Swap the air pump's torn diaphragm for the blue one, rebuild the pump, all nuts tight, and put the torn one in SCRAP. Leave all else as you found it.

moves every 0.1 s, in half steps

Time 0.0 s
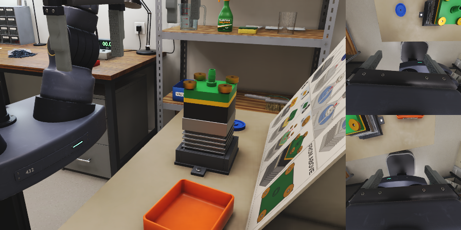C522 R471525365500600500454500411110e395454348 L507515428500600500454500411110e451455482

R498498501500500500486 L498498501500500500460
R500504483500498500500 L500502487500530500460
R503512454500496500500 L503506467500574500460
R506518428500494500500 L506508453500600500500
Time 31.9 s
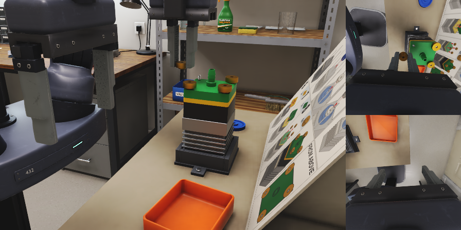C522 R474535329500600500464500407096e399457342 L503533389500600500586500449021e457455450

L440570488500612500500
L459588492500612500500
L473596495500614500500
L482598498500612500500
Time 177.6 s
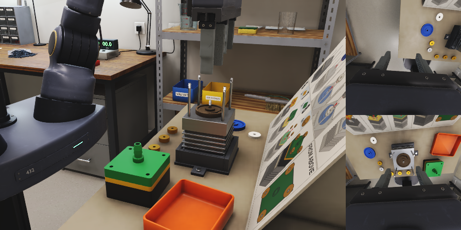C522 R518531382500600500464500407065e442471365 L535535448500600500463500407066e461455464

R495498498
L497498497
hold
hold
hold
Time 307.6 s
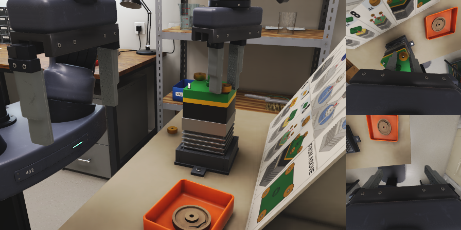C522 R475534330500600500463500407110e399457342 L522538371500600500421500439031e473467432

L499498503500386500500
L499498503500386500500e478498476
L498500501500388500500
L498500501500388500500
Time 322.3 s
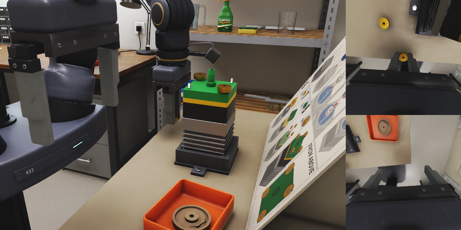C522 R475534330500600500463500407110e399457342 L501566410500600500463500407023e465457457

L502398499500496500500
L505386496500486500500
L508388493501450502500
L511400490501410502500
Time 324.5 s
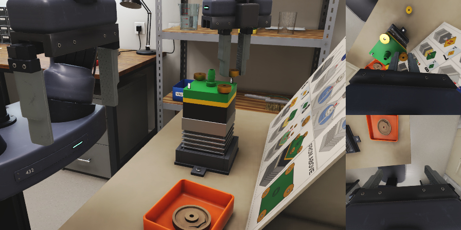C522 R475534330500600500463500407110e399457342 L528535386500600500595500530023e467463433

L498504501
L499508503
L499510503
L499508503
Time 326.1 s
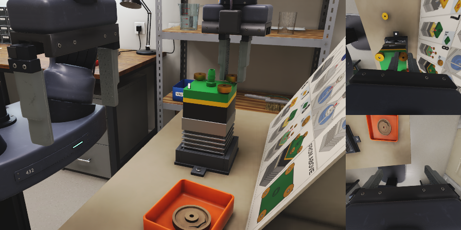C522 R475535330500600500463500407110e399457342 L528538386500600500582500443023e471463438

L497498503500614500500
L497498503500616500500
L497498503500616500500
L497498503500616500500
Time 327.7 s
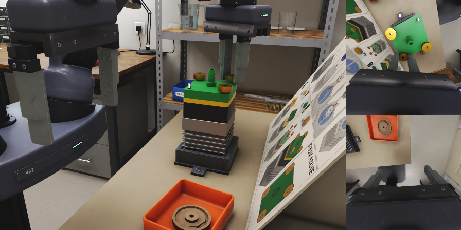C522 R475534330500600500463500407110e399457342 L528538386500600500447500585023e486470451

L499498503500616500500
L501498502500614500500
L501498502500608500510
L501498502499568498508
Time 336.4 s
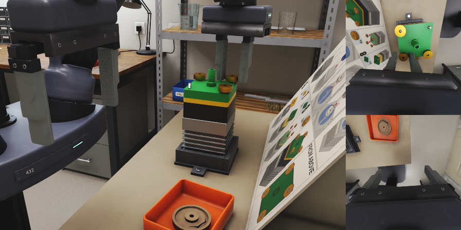C522 R475534330500600500463500407110e399457342 L528538386500600500410500544032e483468450

L498498501500388500500
L498498501500388500500
L497498503500388500500
L499500503500392500500
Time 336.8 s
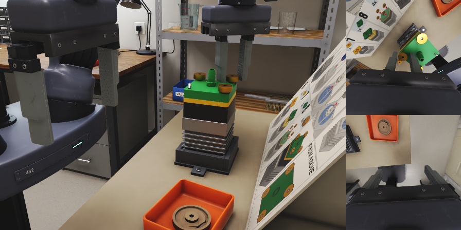C522 R475534330500600500463500407110e399457342 L528538386500600500408500462032e480466447

L498500501500390500500
L498498501500388500500
L498498501500390500500
L498498501500388500500
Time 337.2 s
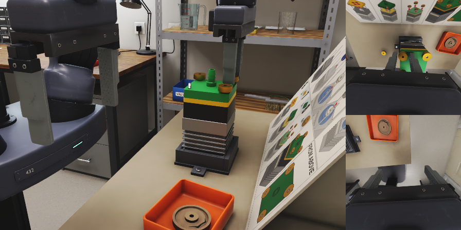C522 R475534330500600500463500407110e399457342 L528538386500600500468500405032e476465443

L499498503500390500500
L499498503500390500500
L498500501498392501500
L498500501499390498500
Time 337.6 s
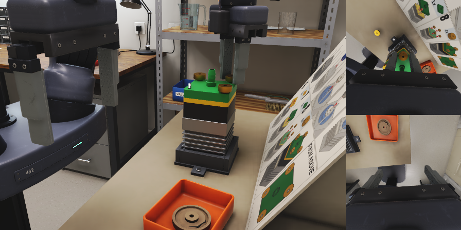C522 R475535330500600500463500407110e399457342 L528538386500600500550500413032e473464440

L499498503500390500500e489498487
L498498501500390500500
L499498503500388500500
L498498501500388500500
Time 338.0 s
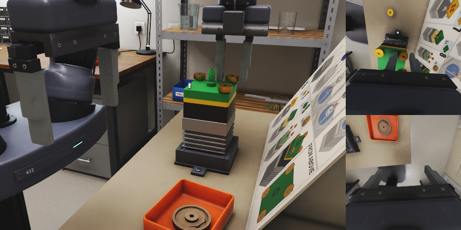C522 R475535330500600500463500407110e399457342 L528538386500600500598500480032e470463436

L498498501500390500500
L499500503500390500500
L499500503499416498468
L498498501499460498500
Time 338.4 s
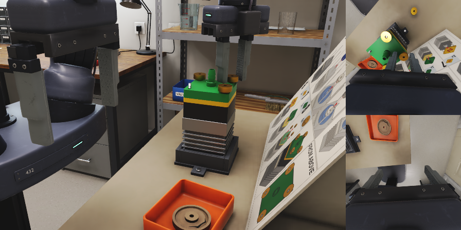C522 R475535330500600500463500407110e399457342 L528538386500600500590500544032e466463432

L498498501500490500500
hold
hold
hold
L496500501500528500500
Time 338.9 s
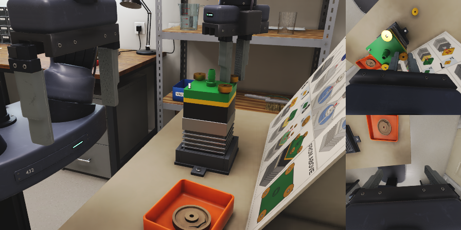C522 R475535330500600500463500407110e399457342 L528538386500600500588500548023e466463431

L496500501500576500500
L496500501500606500500
L498500501500618500500
L498500501500618500500
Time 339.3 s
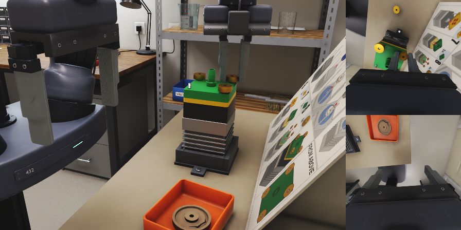C522 R475534330500600500463500407110e399457342 L528538386500600500600500491023e469463436

L498500501500618500500
L498500501500618500500
L498500501500616500500
L498500501500616500500
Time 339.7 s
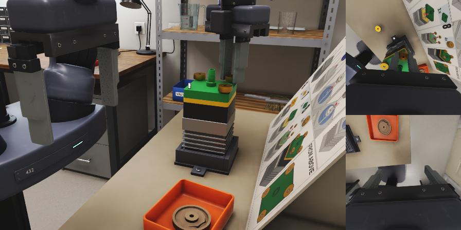C522 R475534330500600500463500407110e399457342 L528538386500600500555500417023e473464440

L498500501500620500500
L498500501500618500500
L498500501500620500500
L498500501500616500500
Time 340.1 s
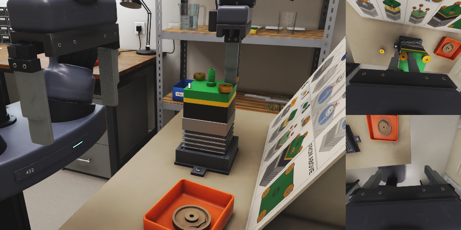C522 R475534330500600500463500407110e399457342 L528538386500600500459500409023e477465444

L497500499500618500500
L497500499500618500500
L497500499500620500500
L497500499500620500500
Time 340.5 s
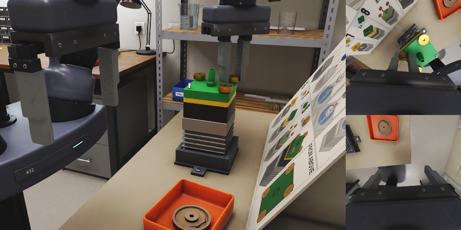C522 R475534330500600500463500407110e399457342 L528538386500600500407500465023e481467448

L497500499500620500500
L497500499500616500500
L497500499500618500500
L497500499500618500500
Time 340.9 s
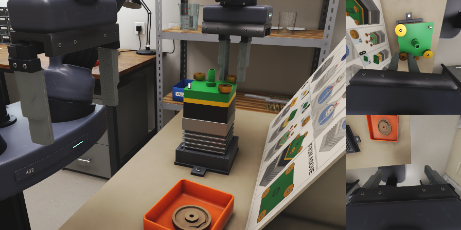C522 R475534330500600500463500407110e399457342 L528538386500600500414500552023e485469451

L496500499500618500500
L496500499500616500500
L496500499500620500500
L496500499498590501510
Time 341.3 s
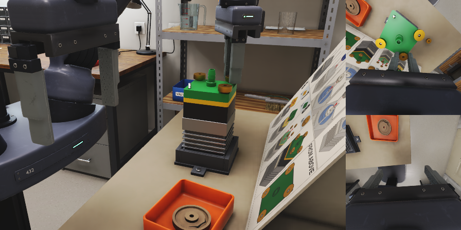C522 R475534330500600500463500407110e399457342 L528538386500600500499500600022e488471453

L496500499498542501509
hold
hold
L499498503500472500500
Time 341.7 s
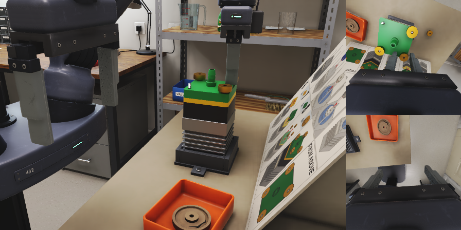C522 R475534330500600500463500407110e399457342 L528538386500600500518500598032e489472454

L499498503500428500500
L498498501500398500500
L498498501500390500500
L500498500500386500500
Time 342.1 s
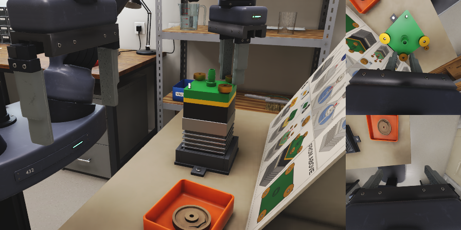C522 R475534330500600500463500407110e399457342 L528538386500600500451500587031e486470452

L498498501500390500500
L498498501500388500500
L499498503500388500500
L499498503500386500500
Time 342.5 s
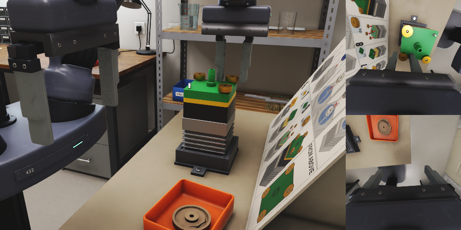C522 R475534330500600500463500407110e399457342 L528538386500600500402500520031e482468449

L498500501500390500500
L498500501500386500500
L498498501500388500500
L498498501500388500500
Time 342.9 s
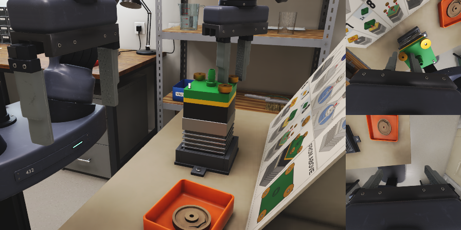C522 R475535330500600500463500407110e399457342 L528538386500600500420500440031e479466446

L499498503500388500500
L499500503500388500500
L498500501499390498500
L498498501499386498500
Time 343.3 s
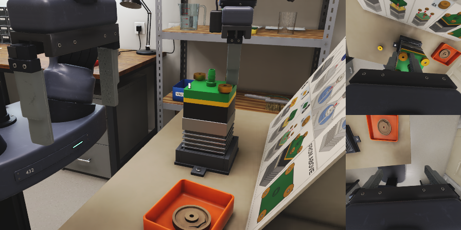C522 R475535330500600500463500407110e399457342 L528538386500600500494500400031e475464442

L498498501498388501500
L498498501498386501500
L499498503500390500500
L499498503500388500500
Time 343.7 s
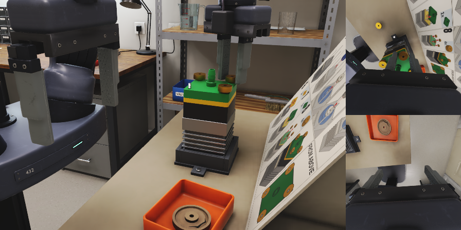C522 R475534330500600500463500407110e399457342 L528538386500600500571500429031e471463438

L498500501500386500500
L498500501500414500469
L498498501500458500500
hold
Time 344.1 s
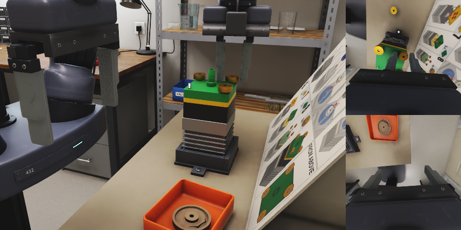C522 R475535330500600500463500407110e399457342 L528538386500600500599500483031e469463435

hold
hold
hold
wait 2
L499498503500550500500
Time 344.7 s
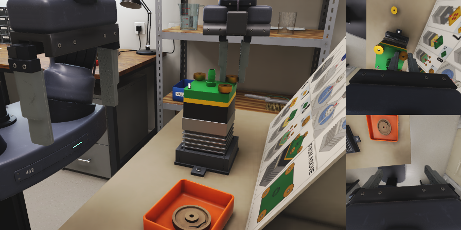C522 R475535330500600500463500407110e399457342 L528538386500600500599500483022e469463435

L499498503500598500500
L499498503500614500500
L499498503500614500500
L499498503500616500500
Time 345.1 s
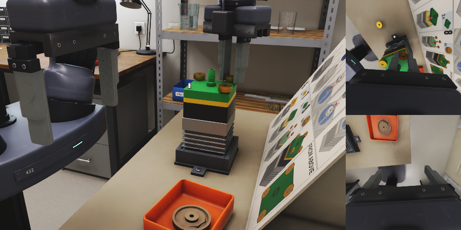C522 R475534330500600500463500407110e399457342 L528538386500600500557500418022e472463439

L500498500500618500500
L500498500500616500500
L500498500500614500500
L498498501500616500500
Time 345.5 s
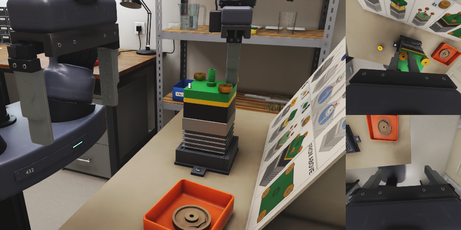C522 R475534330500600500463500407110e399457342 L528538386500600500472500404022e476465443

L498500501500614500500
L497498499500618500500
L497498499500618500500
L497500499500616500500
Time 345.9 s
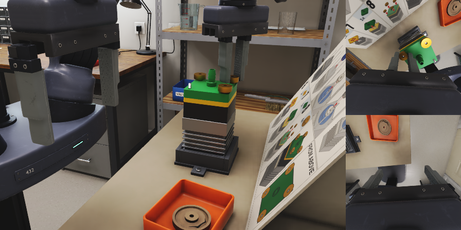C522 R475535330500600500463500407110e399457342 L528538386500600500413500450022e480466447

L497500499500612500500
L497500499500614500500
L496500499500616500500
L495500498500614500500
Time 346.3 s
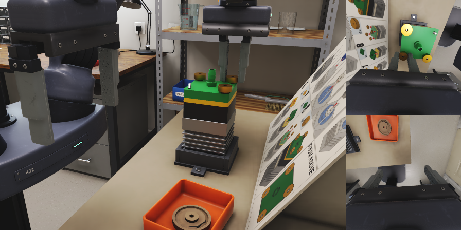C522 R475535330500600500463500407110e399457342 L529538386500600500410500545022e483468450

L495500498500614500500
L495500498498616501500
L494500500499616503500
L494500500501616502500
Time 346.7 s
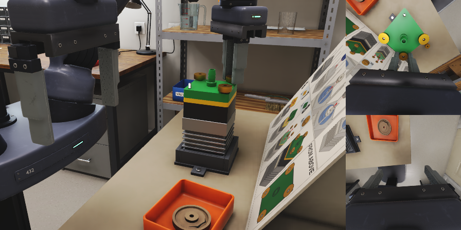C522 R475535330500600500463500407110e399457342 L529538386500600500477500597022e487471452

L494500500500608500510
L494498500500566500509
L494498500501524502500
hold
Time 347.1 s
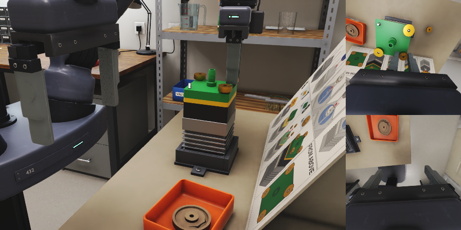C522 R475534330500600500463500407110e399457342 L529538386500600500528500596023e489472454

hold
hold
L499500503500492500500
L499500503500452500500
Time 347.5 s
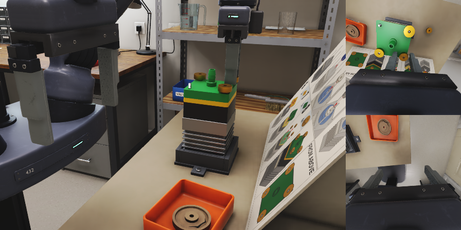C522 R475534330500600500463500407110e399457342 L528538386500600500526500597031e489472454

L498500501500410500500e494496494
L498498501500392500500
L498498501500388500500
L498498501500386500500
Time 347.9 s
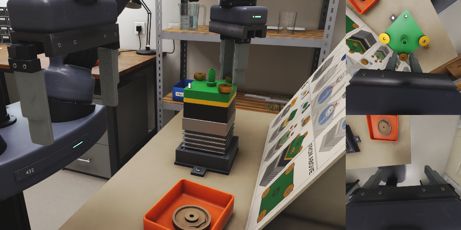C522 R475534330500600500463500407110e399457342 L528538386500600500453500588031e486470452

L498498501500386500500
L498498501500390500500
L499498503500386500500
L499498503500388500500
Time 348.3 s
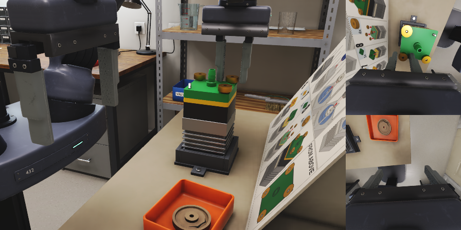C522 R475534330500600500463500407110e399457342 L528538386500600500405500533031e483468449

L498500501500386500500
L498500501500388500500
L498498501500386500500
L498498501500386500500
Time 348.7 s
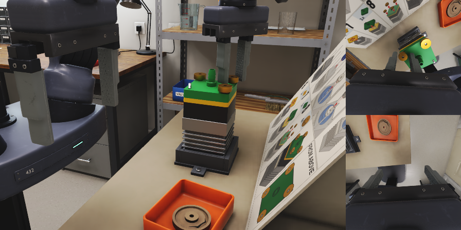C522 R475534330500600500463500407110e399457342 L528538386500600500420500440031e479466446

L498498501500388500500
L498500501500390500500
L499500503500388500500
L499498503500390500500
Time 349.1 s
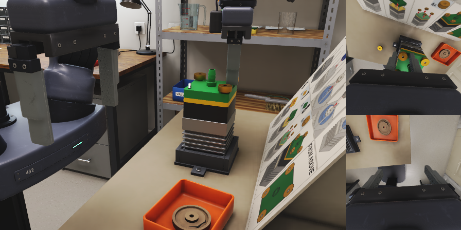C522 R475535330500600500463500407110e399457342 L528538386500600500494500400031e476465442

L499498503500390500500
L498498501500386500500
L498498501500386500500
L498498501499386498500
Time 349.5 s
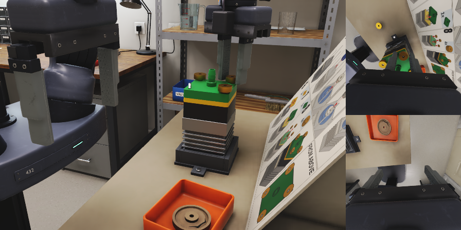C522 R475535330500600500463500407110e399457342 L528538386500600500571501429031e472464438

L498500501499396498469
L499500503500436500500
L499498503500476500500
hold
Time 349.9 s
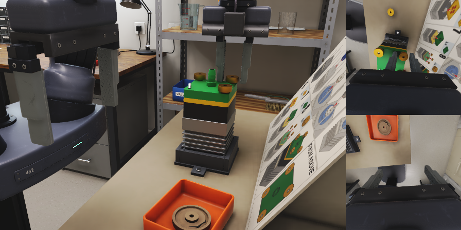C522 R475535330500600500463500407110e399457342 L528538386500600500596500472031e470463436

hold
hold
L496498501500510500500
L496500501500550500500
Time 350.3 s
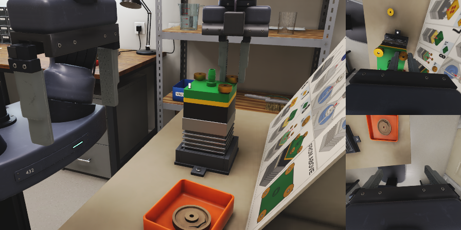C522 R475535330500600500463500407110e399457342 L528538386500600500595500470022e470463436

L496500501500594500500
L496500501500612500500
L498500501500616500500
L498500501500618500500
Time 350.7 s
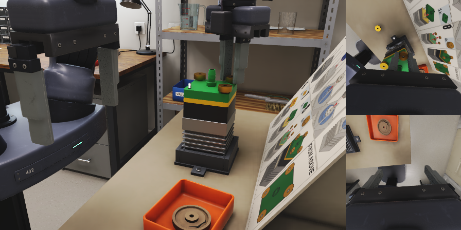C522 R475534330500600500463500407110e399457342 L528538386500600500547500411022e473464440

L498500501500616500500
L498500501500616500500
L498500501500618500500
L498500501500618500500
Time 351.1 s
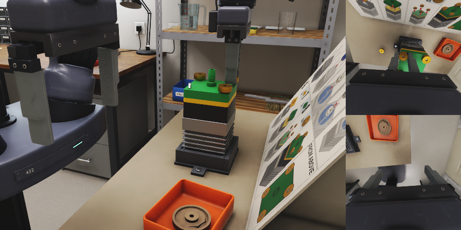C522 R475534330500600500463500407110e399457342 L528538386500600500460500408022e477465444

L498500501500614500500
L497500499500616500500
L497500499502618499500
L497500499500618500500
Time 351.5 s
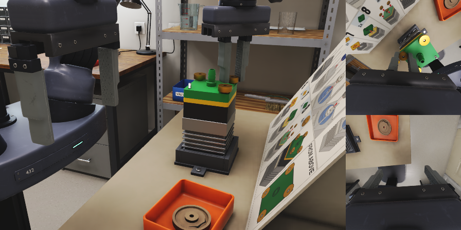C522 R475534330500600500463500407110e399457342 L528538386500600500404500473022e481467448

L497500499500614500500
L496500499500616500500
L496500499500616500500
L496500499500616500500
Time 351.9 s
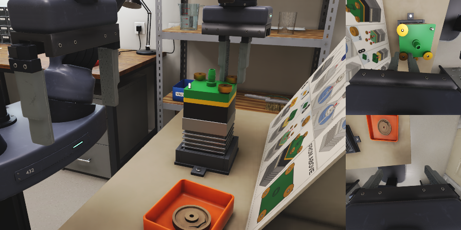C522 R475535330500600500463500407110e399457342 L528538386500600500417500556022e484469450

L496500499500618500500
L496500499500616500500
L496500499500614500500
L496500499501600502500
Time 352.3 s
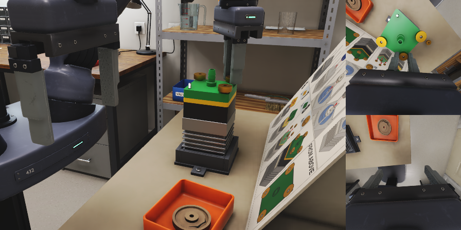C522 R475534330500600500463500407110e399457342 L529538386501600500481500598022e488471453

L496500499501584502500
L498500501498564501500
L498500501498550501500
L497500499500528500500
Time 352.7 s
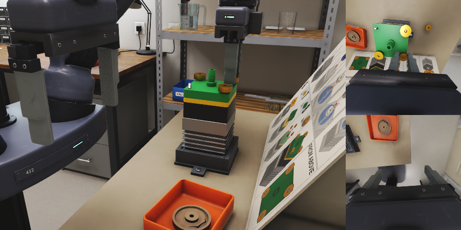C522 R475534330500600500463500407110e399457342 L528538386500600500541500591021e490473454

hold
hold
L498500501500502500513
hold
hold
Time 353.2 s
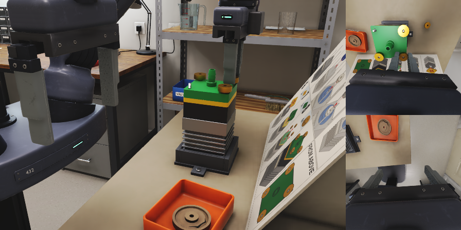C522 R475534330500600500463500407110e399457342 L528538386500600500545500589021e490473454

hold
L498498501
hold
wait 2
L499494503
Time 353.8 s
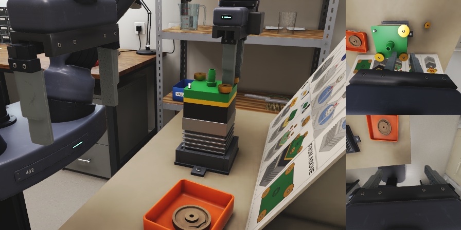C522 R475534330500600500463500407110e399457342 L528538386500600500545500589034e490473454

L499488503
L498482501
L496476506500492500500
L491474529500458500500
